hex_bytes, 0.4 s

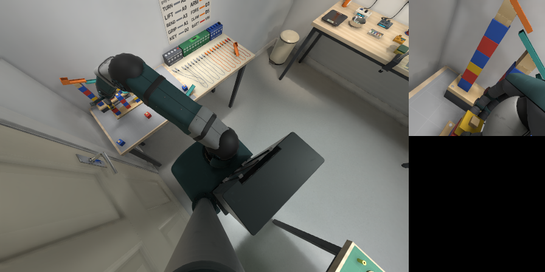R -570 704 472, -15 97 -17, -68 3 73, 25, tips 15 28 124, 21 68 125, 4 69 125. Base. Camera 1583, 0 93 36, 100 0 0

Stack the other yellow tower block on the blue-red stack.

7EC801858800800800E55800800800800800800800800800800800800
